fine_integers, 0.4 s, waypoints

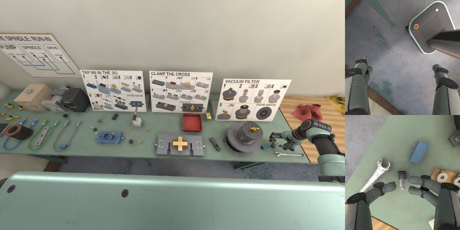R 380 -652 891, 1 0 -100, 71 70 0, 22, tips 0 -21 129, 12 19 131, -12 19 130. L 108 330 832, 0 0 -100, -64 -77 0, 126, tips 0 75 145, 12 -74 147, -12 -74 147. Base. Camera 121 1 1609, 54 2 -84, 3 -100 0
37971,-65225,89124,12146,28916,16,2249,0,-2063,12897,1152,1902,13054,-1151,1890,13040,10834,32956,83243,29522,-10738,-12,12610,0,7511,14546,1151,-7407,14654,-1151,-7407,14654,0,0,0

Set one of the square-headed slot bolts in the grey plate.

37975,-65242,89152,12139,28915,6,1268,0,-1563,12897,1152,1402,13054,-1152,1390,13040,10830,32941,83249,29513,-10735,-10,12610,0,7516,14543,1152,-7410,14652,-1152,-7410,14652,-4,12,-1
